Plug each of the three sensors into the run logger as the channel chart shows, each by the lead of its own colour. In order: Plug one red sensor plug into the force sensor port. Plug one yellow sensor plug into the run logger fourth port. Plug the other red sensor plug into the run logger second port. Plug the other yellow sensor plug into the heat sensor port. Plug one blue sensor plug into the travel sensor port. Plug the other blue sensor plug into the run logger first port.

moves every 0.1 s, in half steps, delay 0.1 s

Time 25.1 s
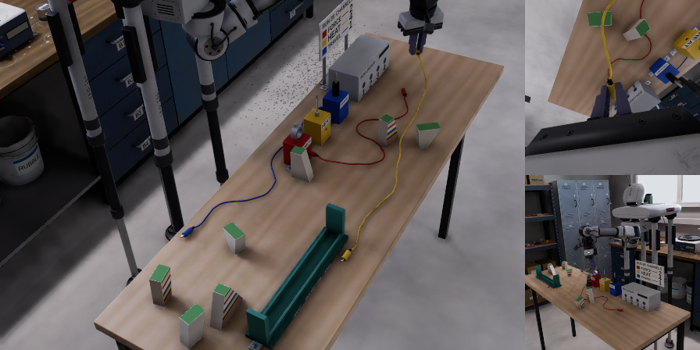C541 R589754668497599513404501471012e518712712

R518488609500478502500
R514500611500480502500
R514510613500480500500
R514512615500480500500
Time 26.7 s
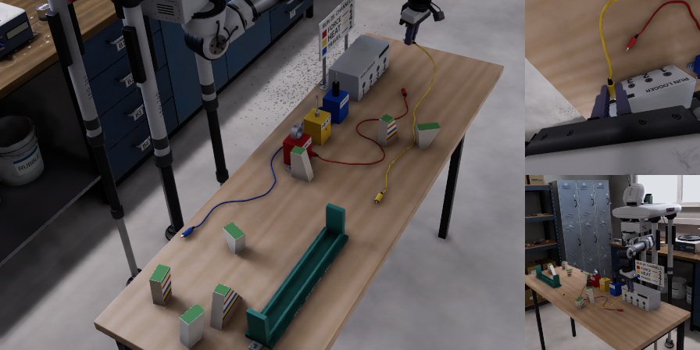C541 R596788722488599509437500422012e514730734

R501570506500482500500
R501556506500486500500
R501536506500490500500
R502518502
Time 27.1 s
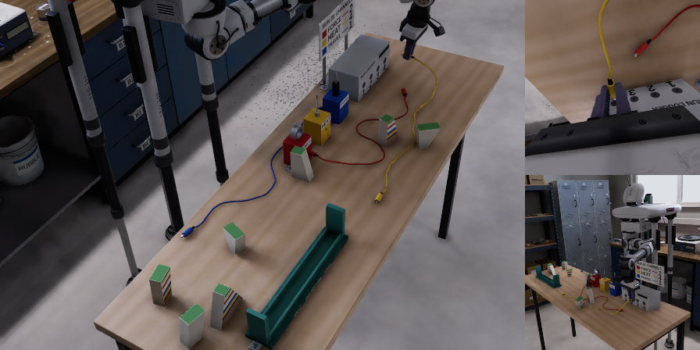C541 R596800724486599508446500416012e515736734

hold
R500500500
hold
hold
R500500500
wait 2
Re502488496
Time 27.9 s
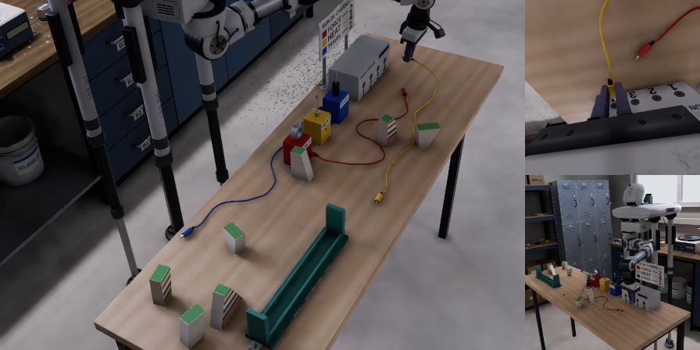C541 R596801724487599508446500416012e515736734

Re501474492
Re503462486
Re503462484
Re502460480
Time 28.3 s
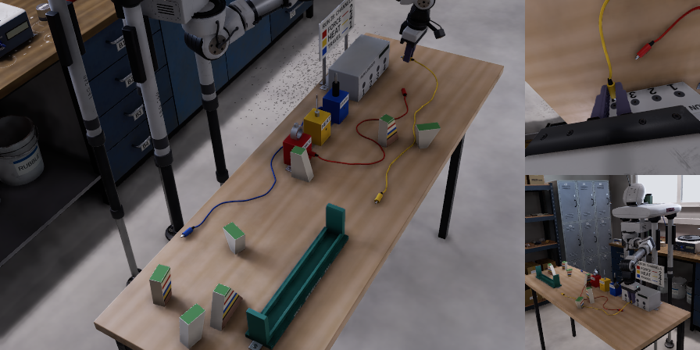C541 R596801724487599508446500416012e515730732

R500500500e504462478
Re504468478
hold
hold
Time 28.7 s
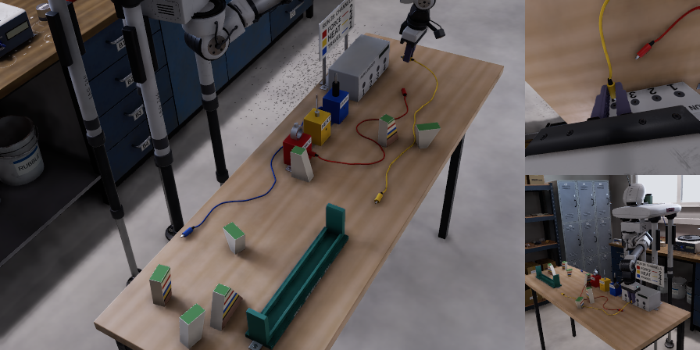C541 R596801724487599508446500416012e516724728

R500500500
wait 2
R487514513
R474528526e481506536
R465536537e474508546
